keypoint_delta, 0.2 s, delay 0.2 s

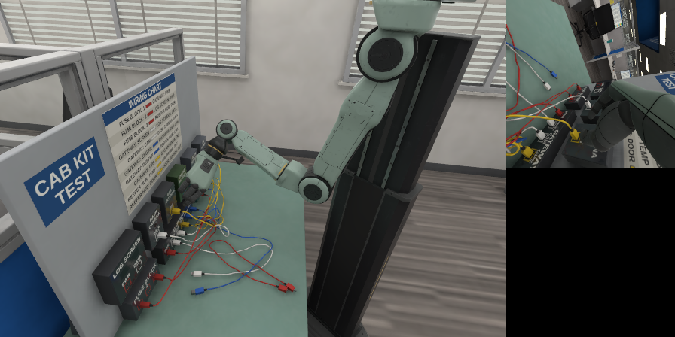R -199 583 733, -57 82 5, -9 -1 -100, 15, tips 20 33 148, 20 80 150, 8 52 89, -13 49 80. Base. Camera 816, 2 53 85, 100 -4 0

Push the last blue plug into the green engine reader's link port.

R562513476499499500501499490t500499500i500500500m500500500r500500500 B500500500
